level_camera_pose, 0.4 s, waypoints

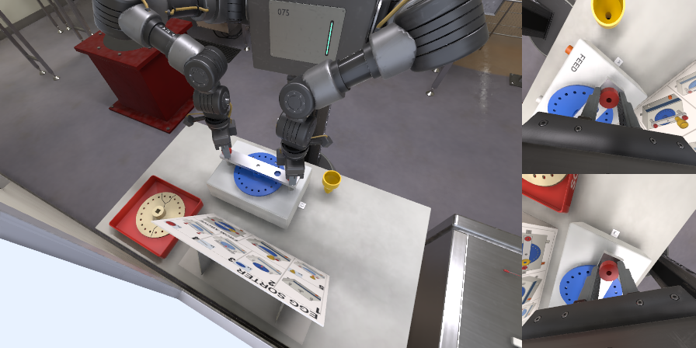R -149 624 500, 0 100 0, -18 0 98, 31. L 55 626 394, 0 100 0, -1 0 -100, 30. Base. Camera 787, -5 84 54, 100 6 0
R463656375500600500482500598031 L514657348500600500499500400030 B500500500

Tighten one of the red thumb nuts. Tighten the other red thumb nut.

R463656375500600500572500570021 L514657349500600500417500445020
